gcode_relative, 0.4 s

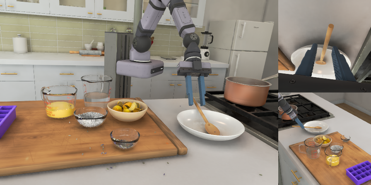R 473 -298 57, 31 -46 -83, 83 56 0, 36. Camera 630 -1089 303, -44 85 -27, 88 48 6

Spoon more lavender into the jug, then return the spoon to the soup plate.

G91 G1 X-1.9 Y2.5 Z13.4
